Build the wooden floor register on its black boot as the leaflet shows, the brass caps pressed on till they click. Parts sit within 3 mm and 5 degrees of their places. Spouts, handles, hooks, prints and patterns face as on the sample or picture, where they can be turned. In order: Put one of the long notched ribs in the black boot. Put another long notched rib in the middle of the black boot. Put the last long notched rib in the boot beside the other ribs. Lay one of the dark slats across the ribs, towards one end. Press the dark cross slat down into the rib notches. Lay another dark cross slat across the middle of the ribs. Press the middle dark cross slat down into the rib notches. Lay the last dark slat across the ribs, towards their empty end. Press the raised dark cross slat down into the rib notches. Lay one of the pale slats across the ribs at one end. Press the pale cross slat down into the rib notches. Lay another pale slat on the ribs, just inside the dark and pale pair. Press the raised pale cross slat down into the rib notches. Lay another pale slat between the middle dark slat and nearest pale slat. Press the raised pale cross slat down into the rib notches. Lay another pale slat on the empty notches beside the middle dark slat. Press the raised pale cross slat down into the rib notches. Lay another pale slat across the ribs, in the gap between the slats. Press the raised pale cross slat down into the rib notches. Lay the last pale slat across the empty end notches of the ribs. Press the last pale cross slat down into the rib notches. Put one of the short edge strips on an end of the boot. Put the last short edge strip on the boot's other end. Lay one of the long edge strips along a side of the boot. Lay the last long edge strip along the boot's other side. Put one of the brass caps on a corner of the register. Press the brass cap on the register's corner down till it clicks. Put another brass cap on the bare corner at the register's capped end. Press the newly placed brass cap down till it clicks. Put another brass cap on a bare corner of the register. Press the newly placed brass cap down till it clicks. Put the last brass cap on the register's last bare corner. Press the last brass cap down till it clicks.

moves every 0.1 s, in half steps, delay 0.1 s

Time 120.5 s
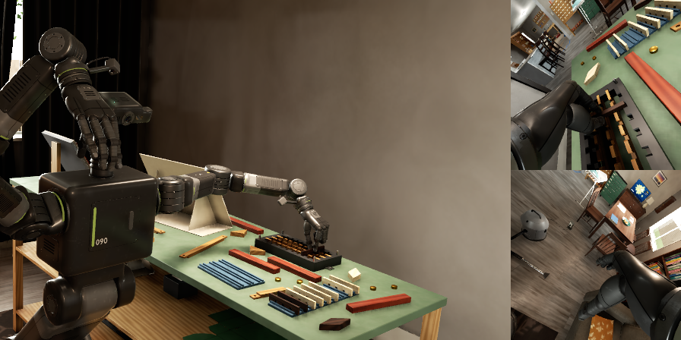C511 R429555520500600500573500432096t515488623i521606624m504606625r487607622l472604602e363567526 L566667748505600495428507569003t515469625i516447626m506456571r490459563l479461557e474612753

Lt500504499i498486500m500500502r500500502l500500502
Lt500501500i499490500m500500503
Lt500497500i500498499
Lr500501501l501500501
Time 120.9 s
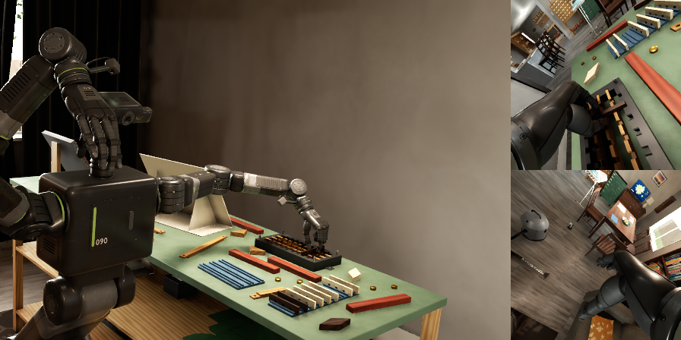C511 R429555520500600500573500432096t515488623i521606624m504606625r487607622l472604602e363567526 L566667748505600495428507569012t515472625i515435626m506456574r490459565l478461559e474612753

Li500502499
L500490498
L500476498
L500468496498500498500
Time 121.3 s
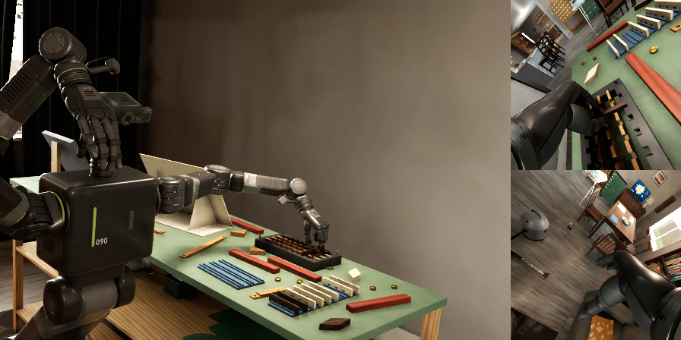C511 R429555520500600500573500432096t515488623i521606624m504606625r487607622l472604602e363567526 L566665748505600495428507569009t515470624i515437625m506456574r490460566l479461559e474611753

L505474491494500495500
L507486489493500493500
L512496487493500491500
L509506489495500493500
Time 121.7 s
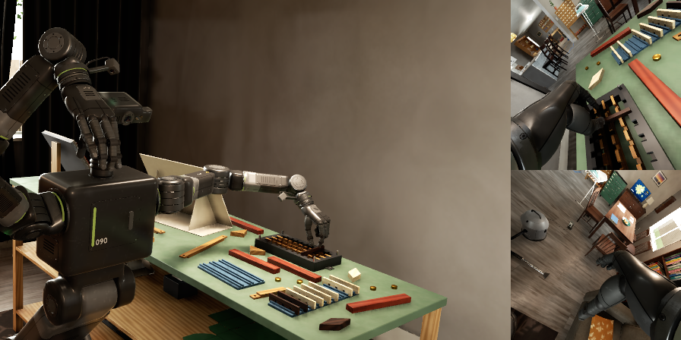C511 R429555520500600500573500432096t515488623i521606624m504606625r487607622l472604602e363567526 L567662746509599491428512568009t515470624i515437625m506456574r490460566l479461559e473611753

L505514491
L500520496
L500522498
L498524498
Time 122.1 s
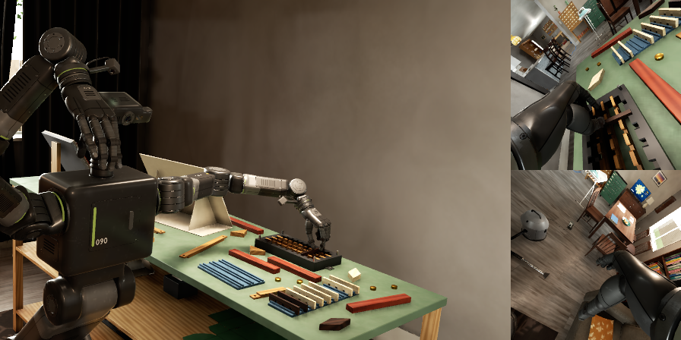C511 R429555520500600500573500432096t515488623i521606624m504606625r487607622l472604602e363567526 L568666745511599489428515568008t515469624i515437625m506456574r490460566l479461559e473613753

L500522498
L500518498
L500512498500500500500
Lt499505501
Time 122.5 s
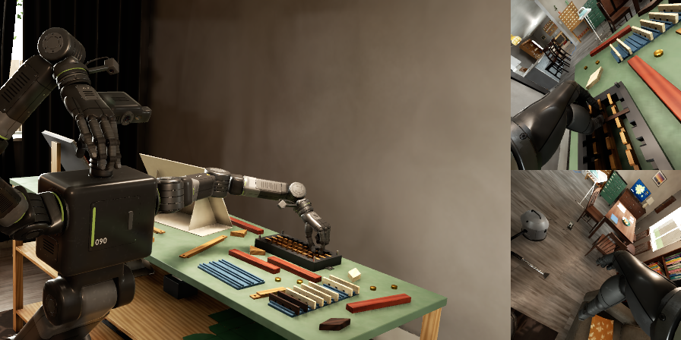C511 R428555520500600500573500432096t515488623i521606624m504606625r487607622l472604602e363567526 L568668745511599489428515568004t516466623i515437625m506456574r490460566l479461559e474614753

hold
Lt499507502
L500502498t499508502
L500488498
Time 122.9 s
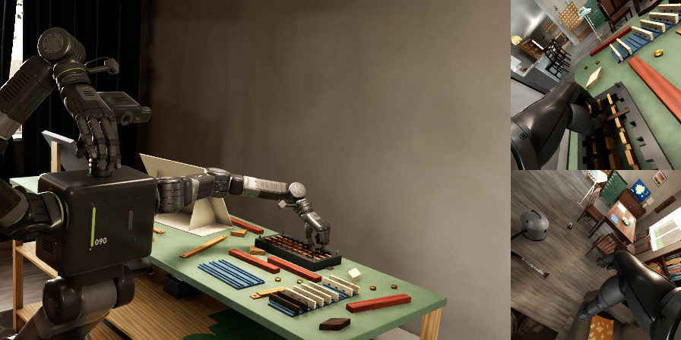C511 R429555520500600500573500432096t515488623i521606624m504606625r487607622l472604602e363567526 L568668745511599489428516568005t515466623i515437625m506456574r490460566l479461559e474614752

L500464500t499508502
L500438498t500503501
L494428483500506500500t501498500
L486436460500518500500t501496499
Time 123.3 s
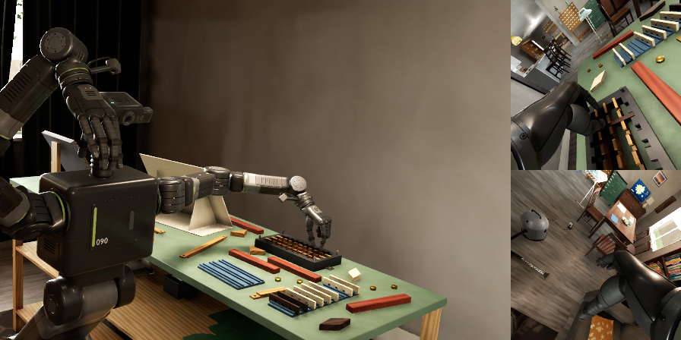C511 R429554520500600500573500432096t515488623i521606624m504606625r487607622l472604602e363567526 L568660745511599489428515568012t514474625i515437625m506456574r490460566l479461559e473613753

L483456438502528498500
L480480425502534500500
L481494421502536500500
L479498417502538500500
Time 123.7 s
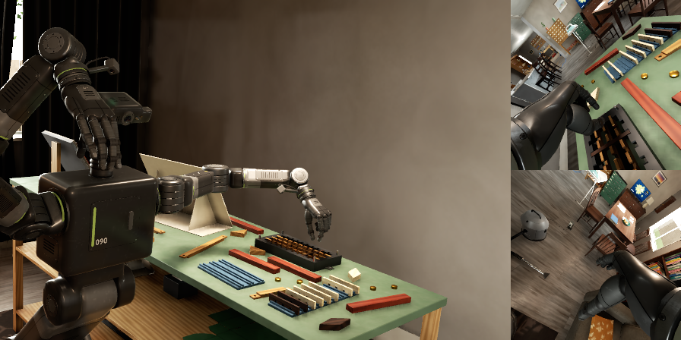C511 R429555520500600500573500432096t515488623i521606624m504606625r487607622l472604602e363567526 L564653731509599488446515583008t515470624i515437625m506456574r490460566l479461559e473611753

L479498417502538500500
L477498419502538500500
L477496419502538500500
L479498419502538500500
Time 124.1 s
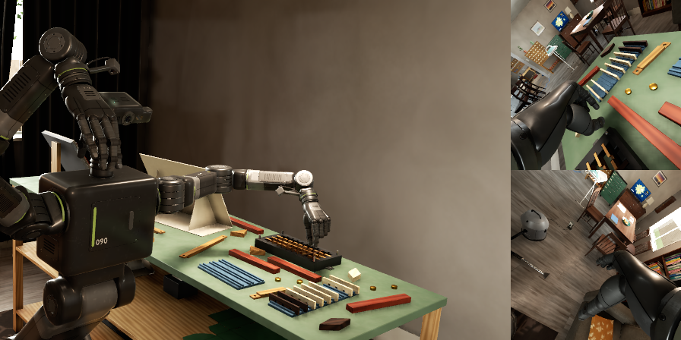C511 R429555520500600500573500432096t515488623i521606624m504606625r487607622l472604602e363567526 L559653715506599488470513595008t515470624i515437625m506456574r490460566l479461559e477611751

L479498419502538500500
L479498419502536502500
L477498417502536502500
L477498419502538500500
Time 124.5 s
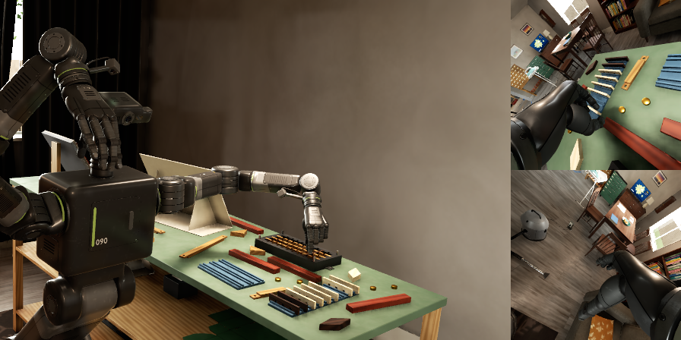C511 R429555520500600500573500432096t515488623i521606624m504606625r487607622l472604602e363567526 L555653698502599489496511599008t515470624i515437625m506456574r490460566l479461559e483610748

L477498419502538500500
L477498419502538500500
L479498421502536500500
L477498419502536500500
